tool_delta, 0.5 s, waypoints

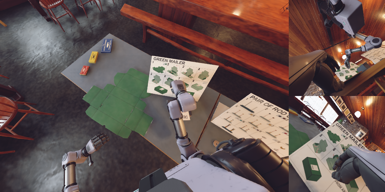R 194 606 298, 5 95 31, -9 -31 95, 4, tips 15 37 124, 21 57 125, 5 57 126, -12 57 121, -30 58 109. L -255 729 -37, 79 31 53, -26 95 -18, 36, tips 15 -21 124, 23 -72 125, 5 -72 125, -13 -73 122, -34 -73 109. Base. Head -25 68. Camera 1551, 0 93 37, 100 0 0

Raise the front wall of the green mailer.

R499508548500500498501t500500500i500500500m500500500r500500500l500500500 L491499563501497499501t500500500i500500500m500501500r500500500l500500500 B500500500 E500500
